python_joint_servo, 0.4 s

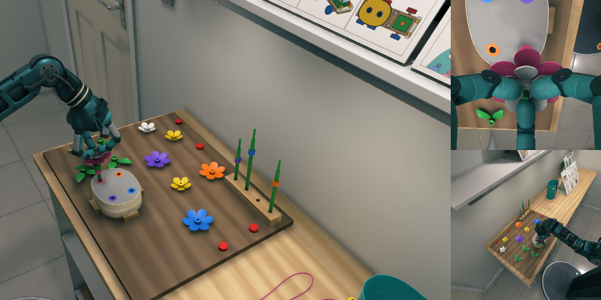R joints -5 -11 123 -19 -76 -148, 372 -8 969, 3 3 -100, -88 47 -1, 12, tips 0 -13 136, 12 7 136, -13 7 137. Torso joints 840. Base. Camera 119 -850 1634, 49 62 -61, 82 -58 7
arm.servo_j([-0.079, -0.195, 2.152, -0.340, -1.333, -2.584])
arm.gripper.move(0.012)
arm.move_thumb(0.000, -0.013, 0.136)
arm.move_index(0.012, 0.007, 0.136)
arm.move_middle(-0.013, 0.007, 0.137)
torso.move(0.840)
base.move(0.000, 0.000, 0.000)

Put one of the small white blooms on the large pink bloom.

arm.servo_j([-0.081, -0.193, 2.162, -0.340, -1.344, -2.586])
arm.gripper.move(0.014)
arm.move_thumb(0.000, -0.015, 0.136)
arm.move_index(0.014, 0.008, 0.136)
arm.move_middle(-0.014, 0.008, 0.137)
